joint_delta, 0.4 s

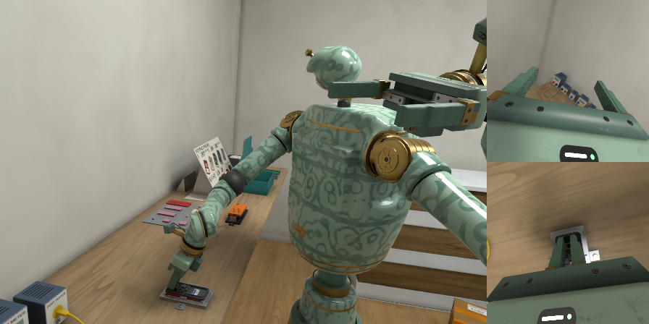R joints 54 3 -71 70 60 -111 -49, 520 -40 38, 31 -22 -92, -58 -82 0, 11. L joints 9 65 57 127 -132 86 -1, 394 482 594, 100 -3 -7, -2 -99 16, 110. Torso joints 394. Base. Camera 666 784 608, -37 -90 -24, -93 36 6

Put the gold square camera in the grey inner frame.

R499501500501500500500507 B500500500
